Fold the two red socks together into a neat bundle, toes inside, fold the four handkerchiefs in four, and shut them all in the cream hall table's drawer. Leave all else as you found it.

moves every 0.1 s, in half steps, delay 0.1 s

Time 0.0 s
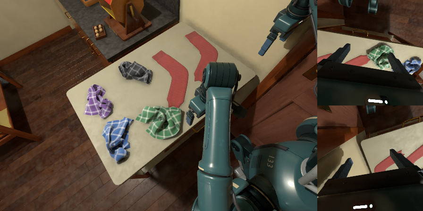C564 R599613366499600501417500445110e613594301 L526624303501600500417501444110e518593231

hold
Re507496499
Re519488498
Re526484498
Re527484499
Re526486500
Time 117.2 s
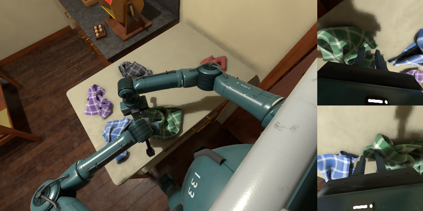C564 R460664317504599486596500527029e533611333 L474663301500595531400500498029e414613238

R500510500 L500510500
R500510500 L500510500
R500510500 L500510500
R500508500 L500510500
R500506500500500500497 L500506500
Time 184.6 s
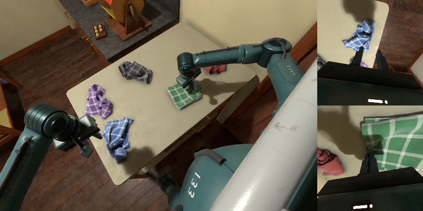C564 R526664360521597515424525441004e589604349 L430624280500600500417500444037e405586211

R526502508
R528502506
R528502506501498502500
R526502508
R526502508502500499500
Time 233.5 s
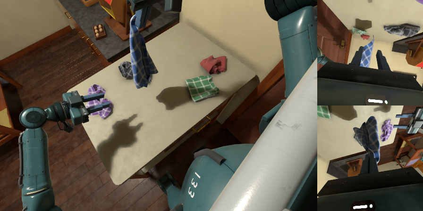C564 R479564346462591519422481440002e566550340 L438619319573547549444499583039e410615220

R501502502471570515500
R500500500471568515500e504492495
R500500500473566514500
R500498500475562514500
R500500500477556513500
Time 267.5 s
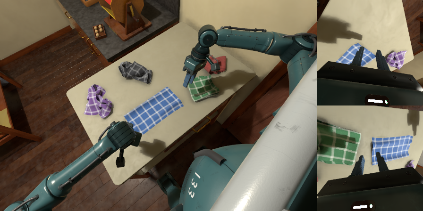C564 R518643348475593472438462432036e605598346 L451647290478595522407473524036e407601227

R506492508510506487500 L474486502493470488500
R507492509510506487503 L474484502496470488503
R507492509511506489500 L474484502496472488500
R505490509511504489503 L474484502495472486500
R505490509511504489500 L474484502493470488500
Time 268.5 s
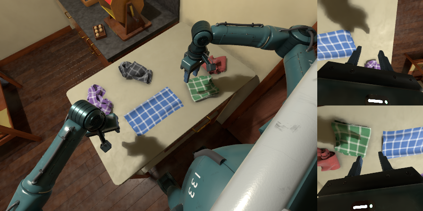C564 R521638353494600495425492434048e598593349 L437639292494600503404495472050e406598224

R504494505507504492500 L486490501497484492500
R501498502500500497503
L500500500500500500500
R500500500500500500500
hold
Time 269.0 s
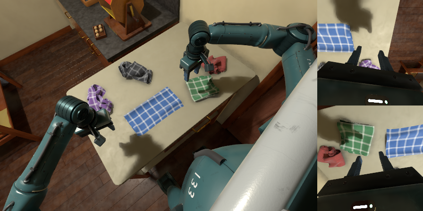C564 R522637354500600500423500436051e596592349 L434637292500600500408500460050e406597223

hold
R493512485
R485524471500502500496
R481528466500504500500
R481526466500504500500
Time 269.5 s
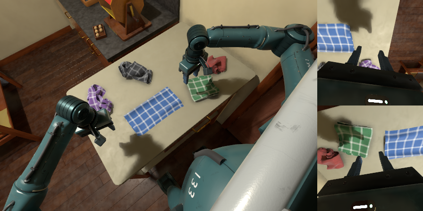C564 R521639351500600500423500437047e595593349 L434637292499600500408499460050e406597223

R480526465500504500500e485506504
R481526466500504500497
R481526466500504500500
R483528465
R483526465498504501500
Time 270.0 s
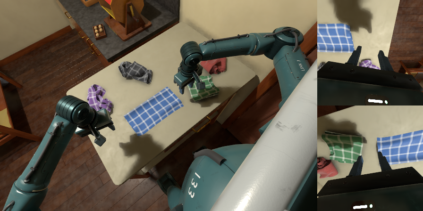C564 R515647342500600500420500440044e590595350 L434637292499600500408500460050e406597223

R481526466
R485534474500502500500
R490540480
R492542483
R493540485
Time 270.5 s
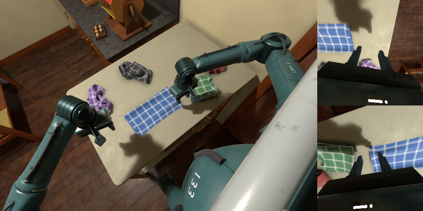C564 R511655334500600500419500442044e584600350 L434637292499600500408499460050e406597223

R497526492
hold
R500500500
hold
hold
R500504500
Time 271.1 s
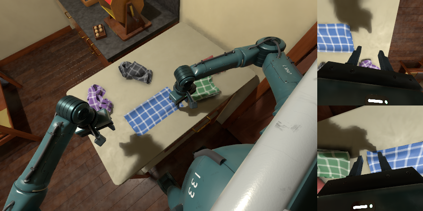C564 R511661332500600500419500441044e583603350 L434637292499600500408500460050e406597223

R500508500
R497510500
R497508500
R500510500
R500510500
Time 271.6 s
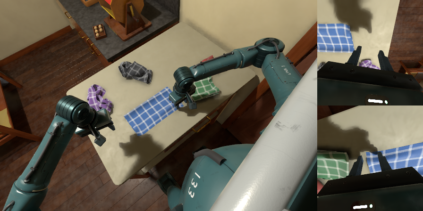C564 R510663332500600500419500441044e583604350 L434637292499600500408500460050e406597223

R500510500
R500508500
R500510500
R498510501
R497510500
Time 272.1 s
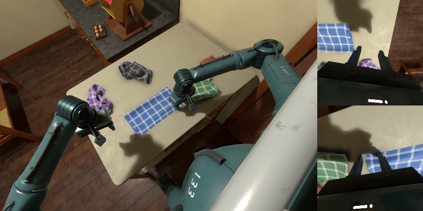C564 R510666332500600500419500441044e583605350 L434637292499600500408500460050e406597223

R499508498
hold
R500500500
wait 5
R502502499
R502504499
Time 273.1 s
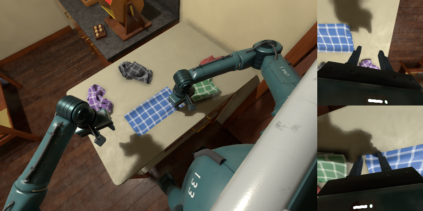C564 R510666332500600500419500441044e582606349 L434637292499600500408500460050e406597223

hold
R502506499
R500506500499500498494
R499508498
R499506498500500500494
R499506498
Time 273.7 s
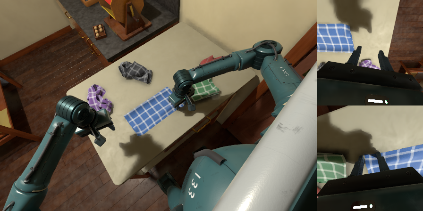C564 R509667331499600500419499441034e582606349 L434637292499600500408500460050e406597223

R499508498500500497495
R498506497
R499508498500500497496
R498508497
R499506498500500500496
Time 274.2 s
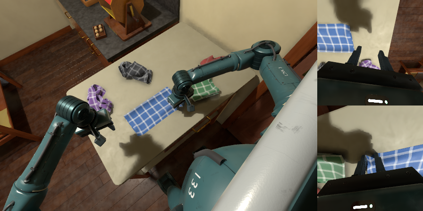C564 R509666331500600500419500441024e581606349 L434637292499600500408500460050e406597223

R498506497
R498506497499500498495
hold
R499508498502500499497
R498508497
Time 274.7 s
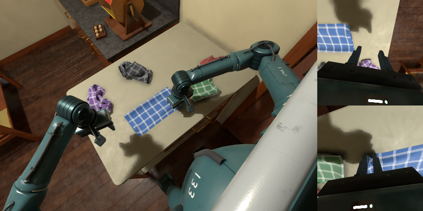C564 R508666330500600500419500441013e580607349 L434637292499600500408500460050e406597223

R498506497500500500496
R495506496
R498506497499500498497
R498508497
R499508498
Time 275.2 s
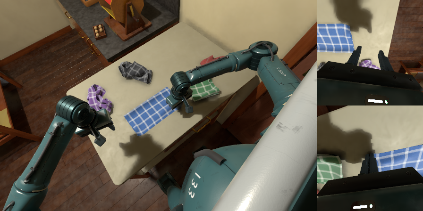C564 R507666330500600500419500441002e579607349 L434637292499600500408500460050e406597223

R496506498
hold
hold
R499508498
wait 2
R502506499
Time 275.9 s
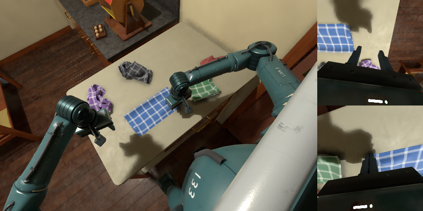C564 R506666329500600500419500441002e578607349 L434637292499600500408500460050e406597223

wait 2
R500498500
R498488501
R497480502
R498478504
R496480505
R495480506
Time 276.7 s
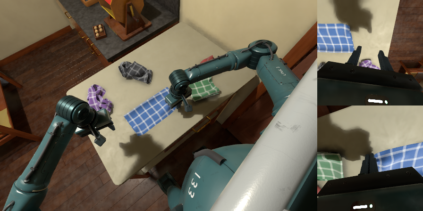C564 R506663330500600500419500441002e578605350 L434637292499600500408500460050e406597223

R493484508500496500500
R491486512500494500500
R491488515500494500500
R491488515500496500500
R491496512500496500500
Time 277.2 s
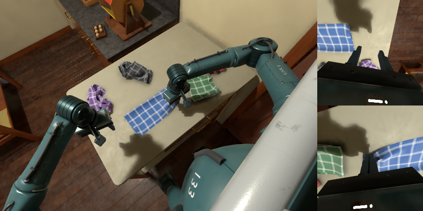C564 R504659332500600500421500439002e577603350 L434637292499600500408499460050e406597223

R492504509
R495514506500498500500
R498520504500498500500
R500522500500498500500
R500520497
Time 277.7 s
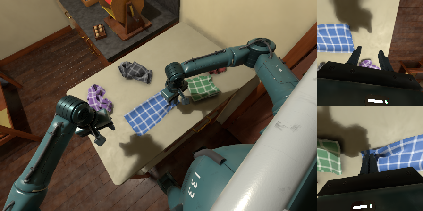C564 R503660335500600500423500437002e576604350 L434637292499600500408500460050e406597223

R502520496
R504518495
R504512495
hold
hold
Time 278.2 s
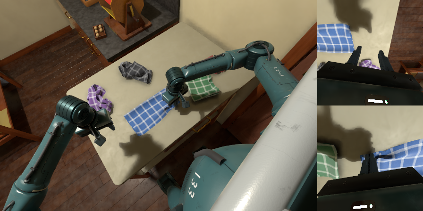C564 R503665334500600500423500436002e576606350 L434637292499600500408500460050e406597223

hold
R502500503500498500509
R506500505500498500518
R509500505
R509500505500500500512
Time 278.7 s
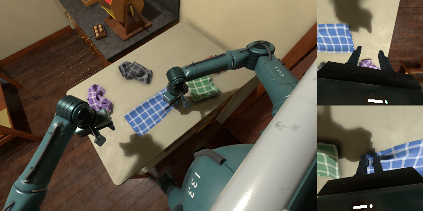C564 R504665334500600500423500436020e577606350 L434637292499600500408500460050e406597223

R508500507
R508500507500500500509
R509500505
R508500504
hold
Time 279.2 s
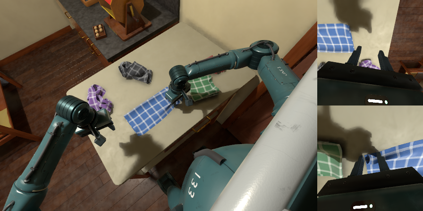C564 R506665336500600500423500436038e579606350 L434637292499600500408500460050e406597223

R501500502
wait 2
R501476502
R504454505500500500503
R509448515e512466506
R514454525500502500506e518472504
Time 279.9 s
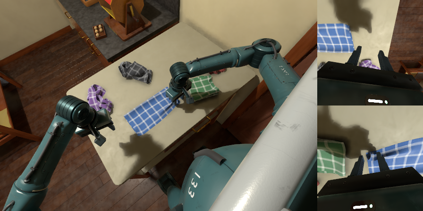C564 R507660337500600500423500436038e581604350 L434637292499600500408500460050e406597223

R516460533e521480501
R518462536500500500503e523482500
R519460538e523478500
R518462539500502500503
R517462538
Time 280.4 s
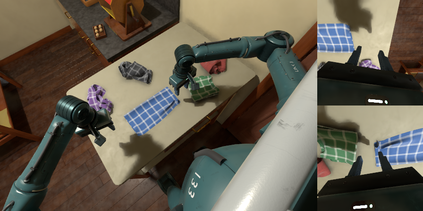C564 R512649345500600500423500436047e586597351 L434637292500600500408500460050e406597223

R516464533
R510478523
R503494508502500499500
hold
R500500500
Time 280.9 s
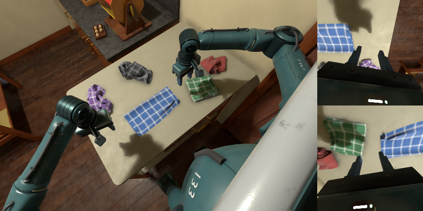C564 R515642352500600500422500437050e589594350 L434637292499600500408500460050e406597223

R501500502 L504500502
R506496511501500502500 L522504518500498500500
R510492520502498503500 L543508535500494500500
R513492523502498503500 L553510542500492500500
R513492523504498502500 L553510542500494500500
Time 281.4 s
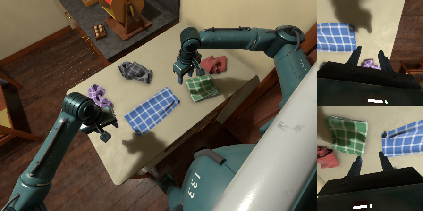C564 R516641354499600501423500436050e591594350 L439638296499600500409499458050e407598229

R511490524504498502500 L552510541502494499500
R510490523504498505500 L552510541502494499497
R513490523504498505500 L553510542502492499500
R513492523504498502500 L553510542500492500500
R511492524504498502500 L552510541500494500500
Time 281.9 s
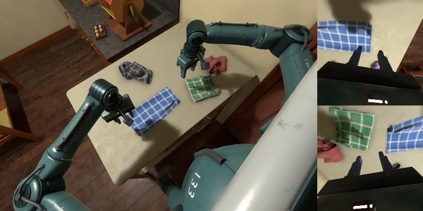C564 R519638360496600504424500435050e595593349 L453640307500600500412500452047e414600244

R513490523502498503500 L553510542502494499500
R513490523502498503500 L553510542502494499500
R512490521504498502500 L553510542500494500500e536494550
R511492524504498502500e515492496 L552510544500494500500e540498548
R513492523504498505500 L550508542502494499500e543504545
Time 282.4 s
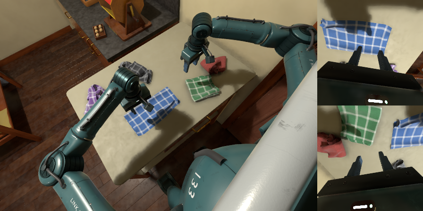C564 R522636367493600507425500434050e599592349 L467643319500600499415499447047e423601259

R511490524504498505500 L553508542502494499500e542500541
R513492523504498502500 L553510542502492499500
R511490524504498502500 L552510541500492500500
R513490523502498503500 L552510541500494500500
R512490521502498503500 L552510541502494499500
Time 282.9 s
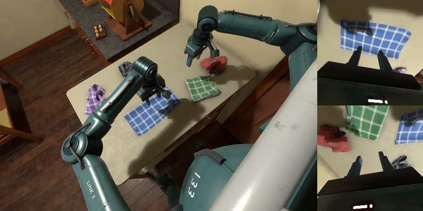C564 R525633373490599511427500432050e602591347 L481646330500600499419500441047e436601271

R511490524505498504500 L552512541502494499500
R511488534508498507500 L544522537
R513486543509498508497 L535534531
R512486549510500510500 L529540528
R512484551511502511500 L529540528
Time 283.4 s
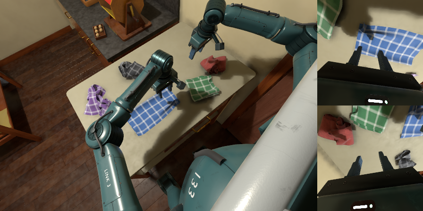C564 R529630382485598515428500431050e605590346 L494651340500600500421500438047e450603279

R512484551513500510495 L531542529
R513486546512500509500 L528538526
R506490528508500507500 L515524516
R502496509
L500500500
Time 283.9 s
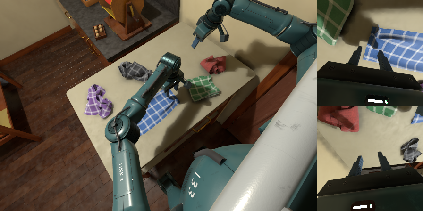C564 R532627393477594524428500431045e609590345 L501661347500600500421500438047e461606283

hold
hold
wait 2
L500502500
L500506500
L499510498
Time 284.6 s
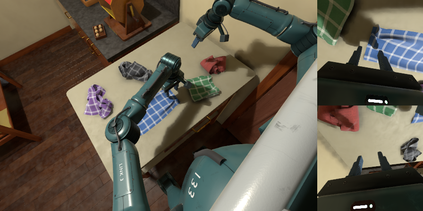C564 R532626393476594525428500431045e609591345 L501661347500600500421501438047e461606283

L499510498
L500510500
L500510500
L500510500
L498510501
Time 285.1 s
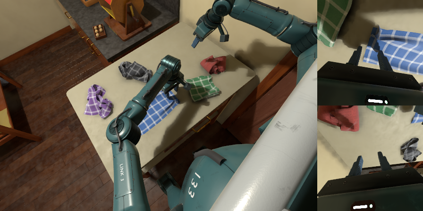C564 R532626393476594525428500431045e609590345 L501664347501600500421500438047e461607282

L500510500
L500510500
L500510500
L500510500
L499508498
